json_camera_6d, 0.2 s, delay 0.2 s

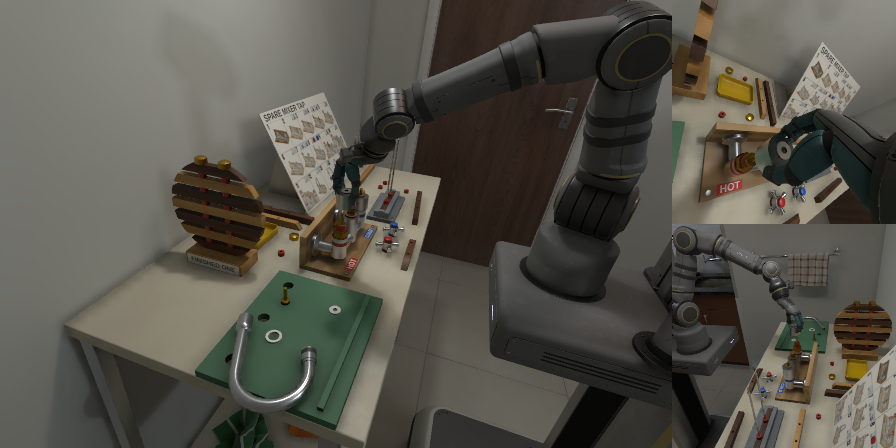R 21 -60 755, -7 87 49, -45 -46 77, 36, tips 12 14 104, 20 63 105, 6 63 105. Base. Camera 493, 6 -87 -49
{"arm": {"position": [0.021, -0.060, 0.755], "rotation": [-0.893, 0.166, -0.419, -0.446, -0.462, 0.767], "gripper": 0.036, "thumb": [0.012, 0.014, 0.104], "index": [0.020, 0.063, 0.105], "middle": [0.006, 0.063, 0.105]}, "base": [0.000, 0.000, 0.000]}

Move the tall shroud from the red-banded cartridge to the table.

{"arm": {"position": [0.083, -0.034, 0.756], "rotation": [-0.997, -0.077, 0.006, 0.043, -0.488, 0.872], "gripper": 0.021, "thumb": [0.013, 0.025, 0.103], "index": [0.020, 0.058, 0.105], "middle": [0.005, 0.058, 0.104]}, "base": [0.000, 0.000, 0.000]}
